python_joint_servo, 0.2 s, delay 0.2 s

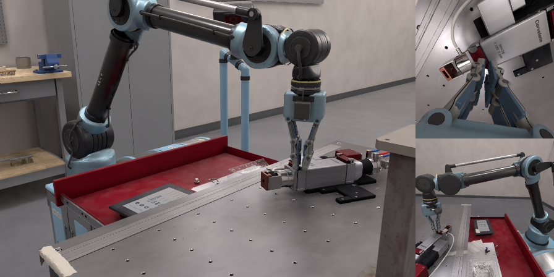R joints -101 33 102 0 90 74, 107 791 87, -1 -1 -100, -45 89 0, 8. Camera 843 1288 384, -64 -72 -27, -74 67 -1
arm.servo_j([-1.759, 0.583, 1.787, -0.006, 1.577, 1.291])
arm.gripper.move(0.008)

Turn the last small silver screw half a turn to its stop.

arm.servo_j([-1.763, 0.584, 1.788, -0.006, 1.579, 2.045])
arm.gripper.move(0.000)
